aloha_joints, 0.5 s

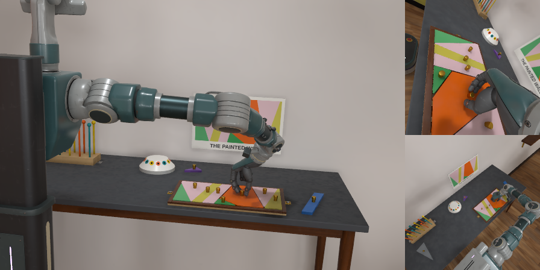R joints 44 89 -69 72 135 -60 -92, 397 -537 36, -2 -5 -100, 57 82 -5, 22, tips 17 26 125, 21 62 123, 4 65 123, -9 33 67, -20 34 61. Torso joints 661. Base. Camera -1034 -598 569, 96 14 -23, 15 -99 4
[0.767, 1.557, -1.210, 1.262, 2.361, -1.052, -1.600, 0.23, 0.017, 0.026, 0.125, 0.021, 0.062, 0.123, 0.004, 0.065, 0.123, -0.009, 0.033, 0.067, -0.020, 0.034, 0.061, 0.661, 0.000, 0.000, 0.000]

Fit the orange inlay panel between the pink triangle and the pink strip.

[0.773, 1.569, -1.201, 1.275, 2.354, -1.062, -1.586, 0.27, 0.015, 0.026, 0.124, 0.021, 0.068, 0.125, 0.004, 0.066, 0.124, -0.009, 0.032, 0.068, -0.019, 0.034, 0.060, 0.661, 0.000, 0.000, 0.000]
